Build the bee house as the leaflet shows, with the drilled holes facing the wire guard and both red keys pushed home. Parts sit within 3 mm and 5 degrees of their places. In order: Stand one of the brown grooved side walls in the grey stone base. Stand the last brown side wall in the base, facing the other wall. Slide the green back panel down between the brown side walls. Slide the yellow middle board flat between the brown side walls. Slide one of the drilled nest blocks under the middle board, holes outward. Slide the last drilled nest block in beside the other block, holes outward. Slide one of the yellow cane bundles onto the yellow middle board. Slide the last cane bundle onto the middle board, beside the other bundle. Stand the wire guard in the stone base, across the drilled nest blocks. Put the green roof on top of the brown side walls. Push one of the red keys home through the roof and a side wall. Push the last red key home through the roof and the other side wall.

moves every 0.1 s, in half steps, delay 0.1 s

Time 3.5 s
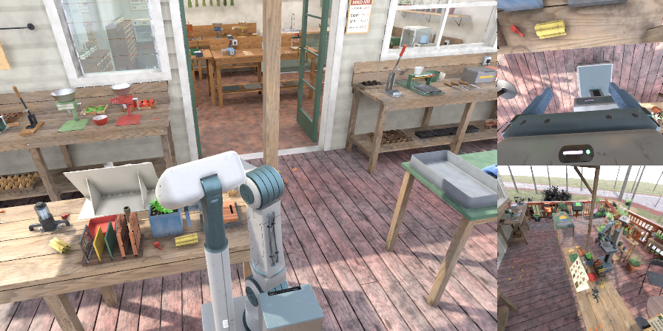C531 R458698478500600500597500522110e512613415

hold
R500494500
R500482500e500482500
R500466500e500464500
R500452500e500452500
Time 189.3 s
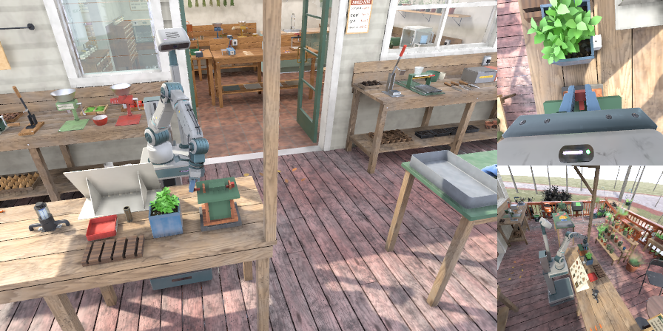C531 R432708549474596495480500598019e407611619

hold
hold
R499498499
hold
R503500500
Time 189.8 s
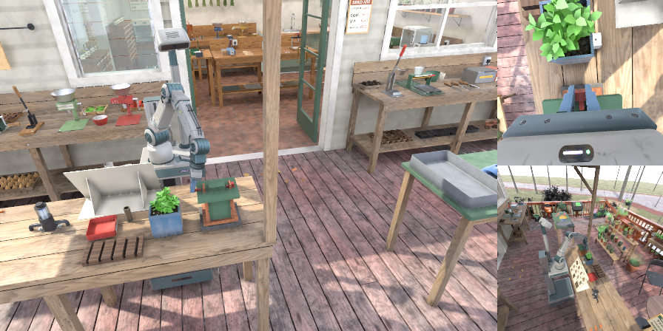C531 R432708549474596495480500598019e408612619

R510502502
R513504502
R513502502
R510500502
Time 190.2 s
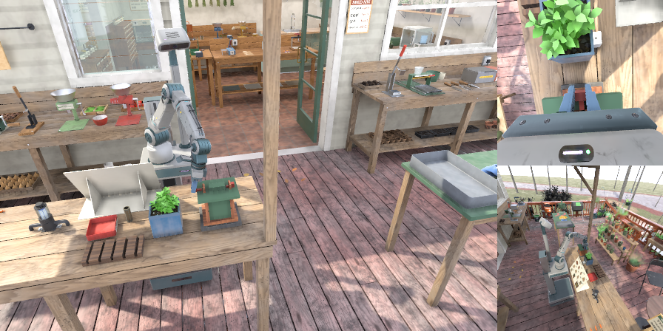C531 R434709549474596495480500598019e409612618

R511500503
R511500503
R514500503
R511500503
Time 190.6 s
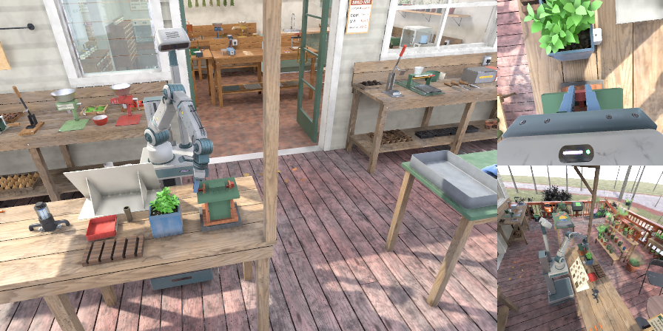C531 R436709549474596495480500598019e410613618

R511500503
R513500502
R513500502
R513500502
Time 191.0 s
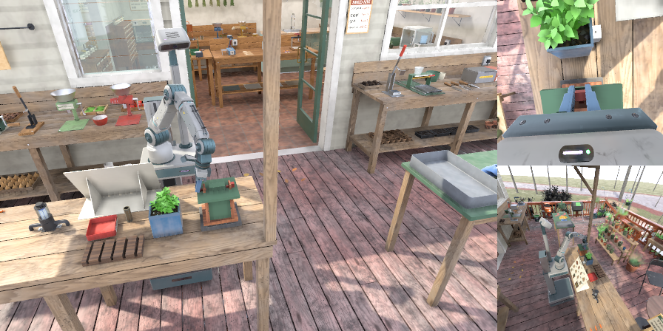C531 R439709550474596495480500598019e411614619

R510500502
R507498502
hold
hold
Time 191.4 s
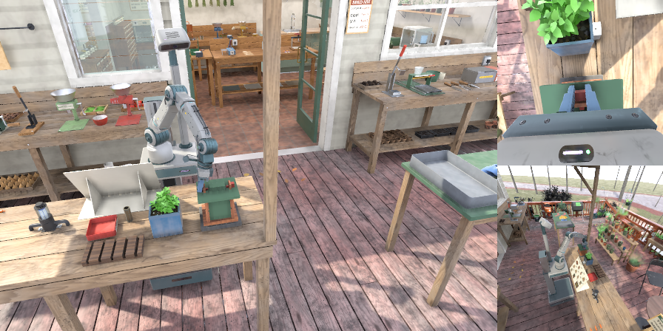C531 R441709550474596495480500598019e412614619

R500500500
R500500500500502500515
hold
hold
hold
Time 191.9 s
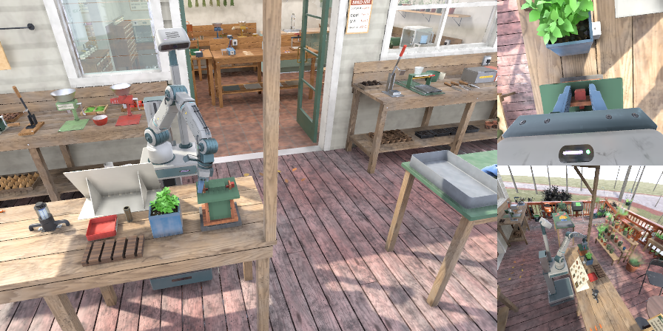C531 R441709550474596495481500598034e412615619

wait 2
R500490500
R504480502
R507462502
R510450502
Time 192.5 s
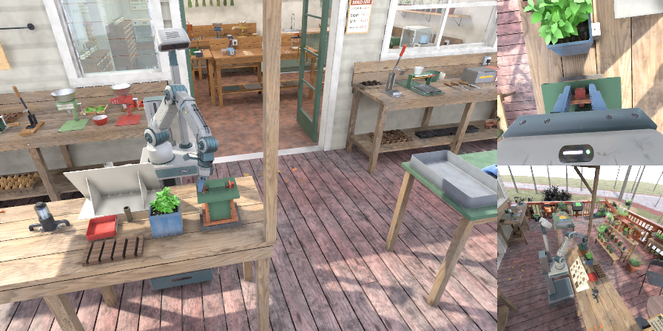C531 R442706551474596495481500598034e412614619

R507438502
R504432502
R501428501
R500428500500500500523
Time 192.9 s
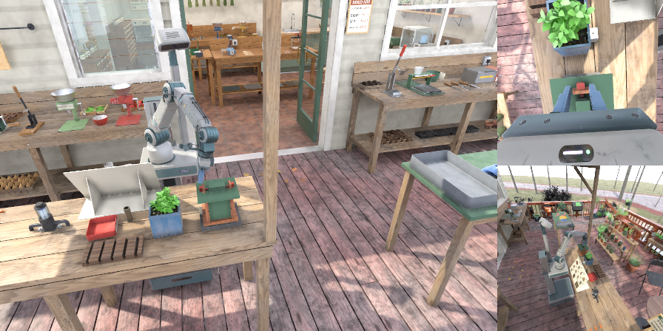C531 R443693551474596495481500598034e410611621

R500430500
R500436500500500500540
R500450500501500501540
R500466500501500501528
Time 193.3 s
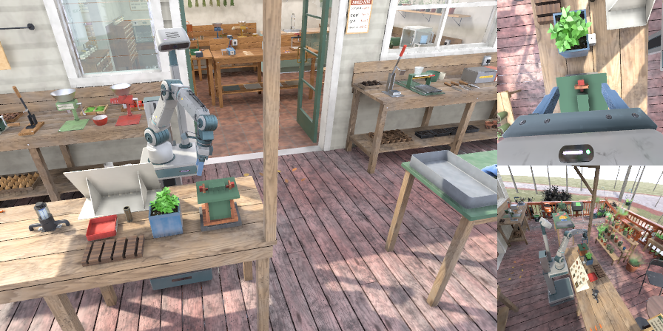C531 R443680551474596495480500598095e407609623

hold
R500496500
hold
hold
